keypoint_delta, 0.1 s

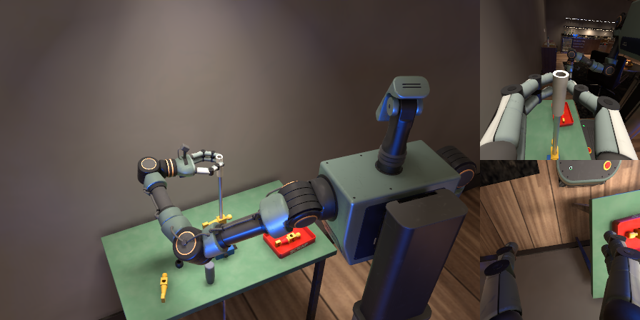R 466 1269 1297, 0 100 0, -95 0 -32, 126, tips 0 -75 146, 12 74 147, -12 74 147. L -73 955 1193, 93 11 35, 35 -1 -94, 16, tips 0 17 145, 12 -16 146, -12 -17 146. Base. Camera 1422, 0 62 78, 100 0 0

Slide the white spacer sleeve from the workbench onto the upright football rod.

R500500500 L500506500495499513505499486t500486494i500511495m500510496 B500500500
